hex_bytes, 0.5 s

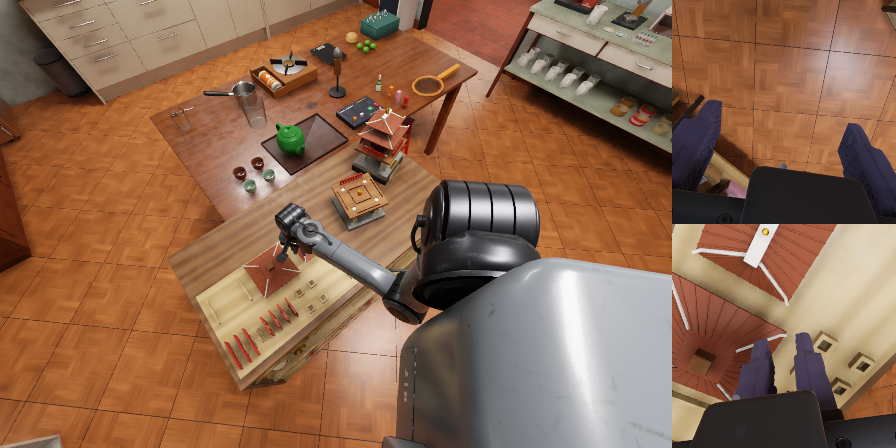R -122 833 376, 1 100 0, 99 -1 -17, 20. L -244 744 -510, 0 100 0, 18 0 98, 94. Base. Head -80 60. Camera 1772, 0 87 50, 100 0 0

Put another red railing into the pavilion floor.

2845EE8758077FA418CA6800800800800800800000800800800800800
